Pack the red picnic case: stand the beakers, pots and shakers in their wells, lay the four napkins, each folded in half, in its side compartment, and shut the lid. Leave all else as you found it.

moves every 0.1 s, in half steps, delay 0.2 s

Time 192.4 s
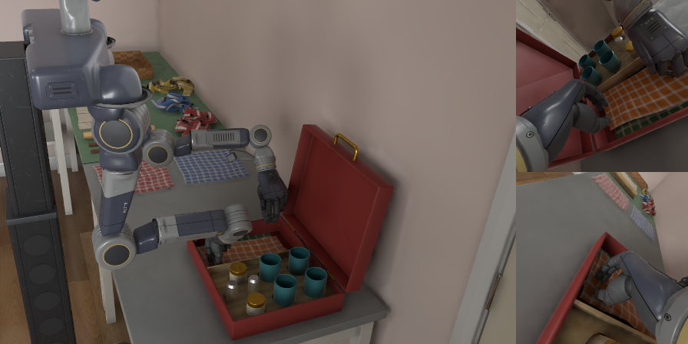C528 R480730548500600500461500592017t515531625i524563625m506563626r490540566l479539560e424680496 L516710579501600500460500592017t515469624i523437625m506437626r490460566l479461559e433668600

hold
hold
R498500499
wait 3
R497490501
R497478501
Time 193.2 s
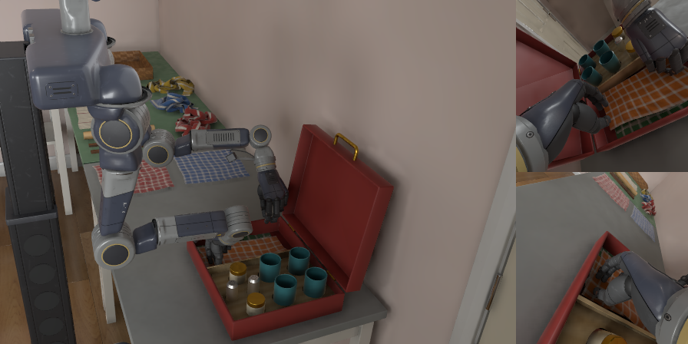C528 R480730547500600500461500592017t515531625i524563625m506563626r490540566l478539560e424680496 L516710579501600500460500592017t515469624i523437625m506437626r490460566l479461559e433668600

R497470501
R497464503
R498456506
R497450507
R497454523
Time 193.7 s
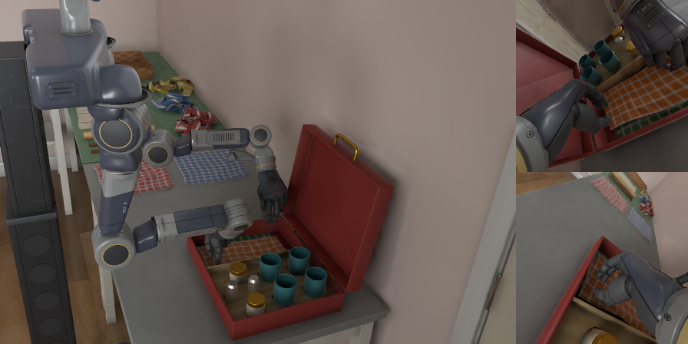C528 R480724547500600500461500592017t515531625i524563625m506563626r490540566l478539560e424680496 L516710579501600500460500592017t515469624i523437625m506437626r490460566l479461559e433668600

R497462538
R496470550
R497478558
R497482553
R497486542
